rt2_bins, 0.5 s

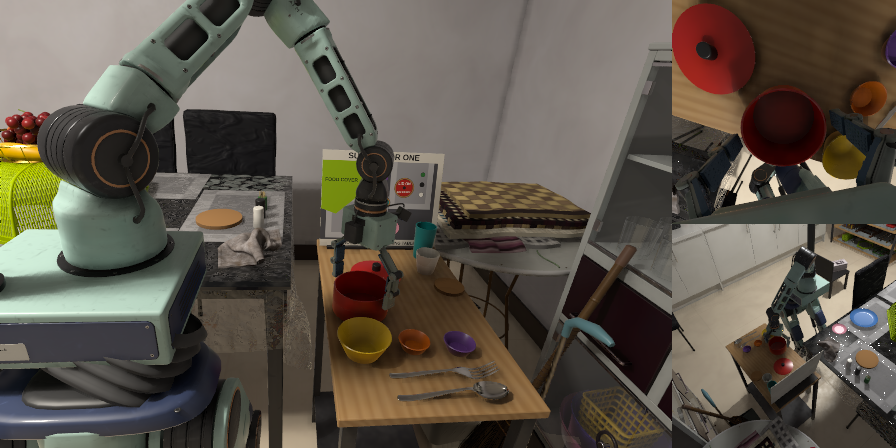R 181 -398 793, -1 1 -100, -81 -58 0, 138. Base. Camera -494 -247 1248, 91 -12 -41, -10 -99 6

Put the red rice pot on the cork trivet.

0 128 128 121 128 128 128 63 128 128 128
